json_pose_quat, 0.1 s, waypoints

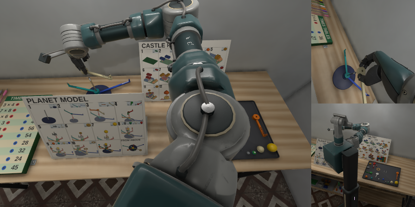R 591 -337 212, -2 -1 -100, 92 -40 -1, 21, tips 15 29 124, 24 64 125, 6 66 126, -10 43 56, -22 42 51. Base. Head -62 58. Camera 87 -67 693, 25 -47 -85, -88 -47 0
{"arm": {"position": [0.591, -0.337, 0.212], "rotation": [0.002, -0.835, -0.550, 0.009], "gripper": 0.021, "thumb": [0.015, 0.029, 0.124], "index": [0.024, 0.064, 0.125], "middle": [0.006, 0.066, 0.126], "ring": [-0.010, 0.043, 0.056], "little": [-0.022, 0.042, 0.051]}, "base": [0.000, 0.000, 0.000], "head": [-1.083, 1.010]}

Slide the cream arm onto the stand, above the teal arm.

{"arm": {"position": [0.595, -0.340, 0.208], "rotation": [0.000, -0.836, -0.549, 0.008], "gripper": 0.007, "thumb": [0.016, 0.048, 0.118], "index": [0.023, 0.055, 0.122], "middle": [0.006, 0.055, 0.121], "little": [-0.021, 0.041, 0.052]}, "head": [-1.078, 1.010]}
